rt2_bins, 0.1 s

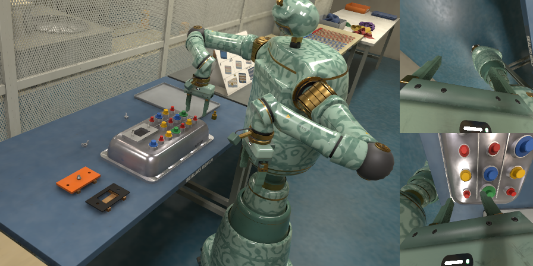R 329 -156 143, 0 0 -100, 83 -56 0, 63. L 294 382 211, 0 0 -100, 0 -100 0, 110. Base. Camera 729 1237 839, -26 -84 -48, -97 21 15

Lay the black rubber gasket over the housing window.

0 136 140 134 128 129 129 29 128 128 128 128 128 128 0 128 128 128
